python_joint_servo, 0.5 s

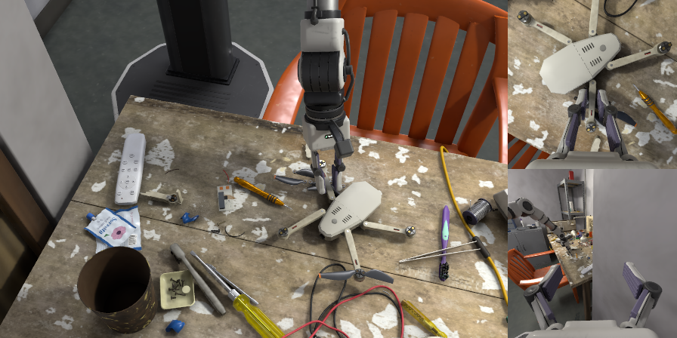R joints 168 54 136 81 -33 19, 475 -204 389, 52 85 -7, 85 -52 5, 96. L joints 114 35 73 -36 -18 -156, 647 571 30, 33 17 -93, 46 -89 0, 18. Torso joints 612. Camera 1229 630 852, -56 -19 -80, -27 96 -4
right.servo_j([2.924, 0.935, 2.366, 1.415, -0.580, 0.331])
right.gripper.move(0.096)
left.servo_j([1.983, 0.610, 1.269, -0.627, -0.309, -2.714])
left.gripper.move(0.018)
torso.move(0.612)

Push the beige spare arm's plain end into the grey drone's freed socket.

left.servo_j([1.983, 0.609, 1.273, -0.634, -0.308, -2.706])
left.gripper.move(0.029)
